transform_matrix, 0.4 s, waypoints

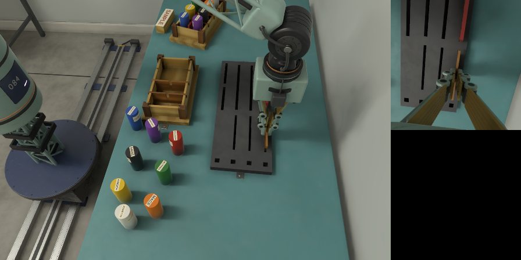R 1068 -140 35, 0 0 -100, 100 2 0, 4. Camera 968 -684 775, -13 56 -82, 99 14 -5
matrix: -0.016 1.000 -0.002 1.068 1.000 0.016 0.000 -0.140 0.000 -0.002 -1.000 0.035; gripper: 0.004

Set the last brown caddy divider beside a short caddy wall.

matrix: -0.033 0.999 0.000 1.062 0.999 0.033 0.000 -0.136 0.000 0.000 -1.000 0.076; gripper: 0.000
